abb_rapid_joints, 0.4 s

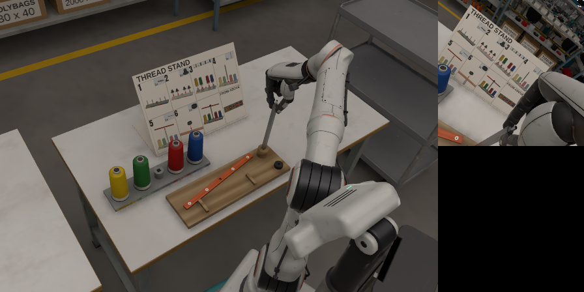R joints 70 -5 97 9 78 -80, 342 -414 1024, 1 0 -100, 95 -32 1, 0, tips 20 50 176, 23 76 178, 9 61 97, -14 57 87, -30 57 78. Torso joints 312. Base. Camera -16 523 1890, 34 -58 -74, -81 -58 8
MoveAbsJ [69.6,-5.4,97.3,9.4,77.7,-80.1], vmax, fine, tool0;
g_MoveTo 0.0;
Set_thumb [19.8,49.8,175.9];
Set_index [23.4,76.3,178.4];
Set_middle [8.9,61.4,97.5];
Set_ring [-13.8,57.4,87.2];
Set_little [-29.7,57.3,78.4];
Set_torso [311.7];
Set_base [0.0,0.0,0.0];

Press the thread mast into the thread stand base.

MoveAbsJ [69.6,-5.1,95.5,8.5,79.4,-79.9], vmax, fine, tool0;
Set_thumb [25.5,76.8,166.7];
Set_index [28.8,47.3,165.0];
Set_middle [8.9,61.6,90.9];
Set_ring [-14.7,59.0,80.7];
Set_little [-30.2,58.7,73.5];
Set_base [0.0,-0.2,0.0];
